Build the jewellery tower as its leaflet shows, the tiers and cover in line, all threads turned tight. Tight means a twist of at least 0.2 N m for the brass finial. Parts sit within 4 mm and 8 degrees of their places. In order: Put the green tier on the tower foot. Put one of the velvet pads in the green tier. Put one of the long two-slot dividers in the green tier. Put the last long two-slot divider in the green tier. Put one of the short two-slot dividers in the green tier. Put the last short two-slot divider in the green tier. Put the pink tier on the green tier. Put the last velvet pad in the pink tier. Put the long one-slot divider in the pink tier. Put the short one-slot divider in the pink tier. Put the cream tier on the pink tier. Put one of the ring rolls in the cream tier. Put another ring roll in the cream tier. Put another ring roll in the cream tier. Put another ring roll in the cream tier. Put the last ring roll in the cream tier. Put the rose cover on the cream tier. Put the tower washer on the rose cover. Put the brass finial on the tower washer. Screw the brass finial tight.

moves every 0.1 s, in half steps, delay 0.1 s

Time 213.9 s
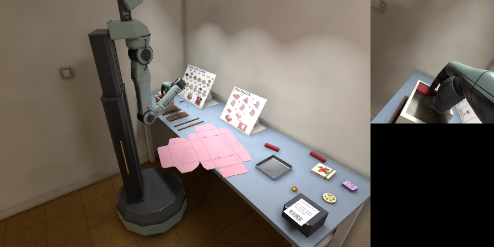C530 R443676663464588530459456579008t521538648i521577650m508553578r486551569e423675571

hold
hold
hold
R500508500499496502500
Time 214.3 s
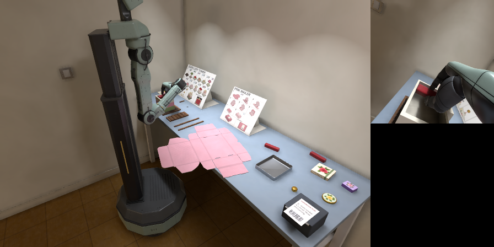C530 R443676663463588530459456580008t521538648i521577650m508553578r486551569e423675572

R501514503499494502500
R501514503499494502500t499505499
R502512501499496502500t499504500i500495499
R502508501500498500500t500501500i500498500
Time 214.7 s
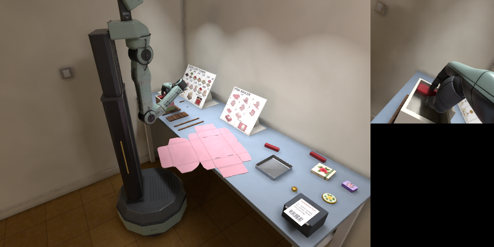C530 R443679664461588528456456578008t521538648i521577650m508553578r486551569e424675573

Rt501500500i500501500
R500500500
Rt500499500i500501500
Ri500501500
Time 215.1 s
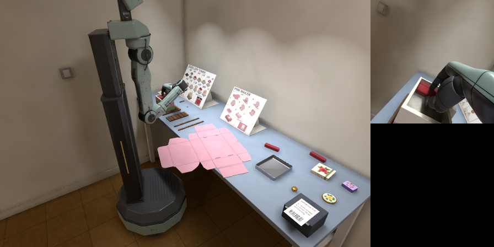C530 R444680664461588528456456578010t521537649i521578650m508554578r486551569e425675573

Rt500496500i499503500
Rt500495499i499504499
Rt501495499
Rt500495500i500502500
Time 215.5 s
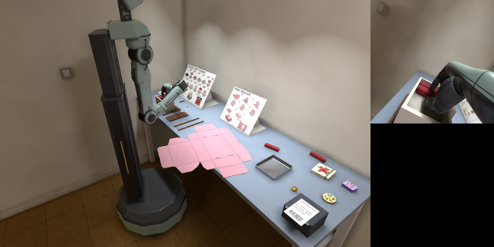C530 R444680664461588528456456578013t521535648i520580650m508553578r486551569e425675573

Rt500496500i500500501
hold
Rt500497501
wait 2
R496500505
R492498507
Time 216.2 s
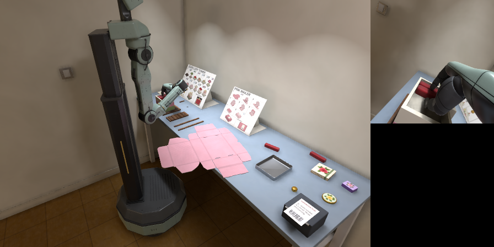C530 R443679664461588528456456578016t521533648i520582650m508553578r486551569e425675573

R493498510
R493500510
R494500508
R495500506t500500501
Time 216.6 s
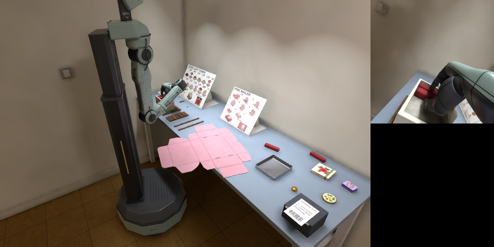C530 R442679666461588528456456578018t521531649i520582650m508553578r486551569e425675573

R497500505t500501500
R499500502t500501500
R502500496
R503494493t500501500
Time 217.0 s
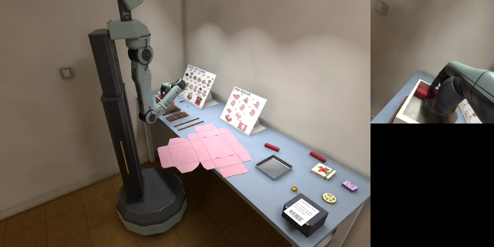C530 R442679666461588528456456578017t522531649i520582650m508553578r486551569e425675573

R502480496m500500501r500500501
R501464503t499500500m500498504r500498505
R500446520500498496500t498499500m500498505r500498507
R497438543500496491500m500498505r500499507
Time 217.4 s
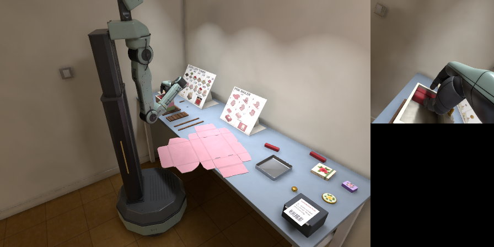C530 R442671668462588528455456578016t521532649i520582650m508552581r486549574e429675576

R496454569499494488500m500498504r500500505
R495476590501494485500m500500503r500500503
R493490599501494483500m500500503r500500502
R492498600501494483500
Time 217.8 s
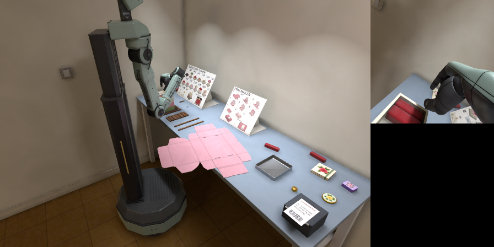C530 R441665683470592526448461576016t520531649i520582650m508550585r486549579e437674588

R494500601502494481500m499501502
R497504600502494481500m499501502
R502508598502494481500
R506514598503494479500m500501502
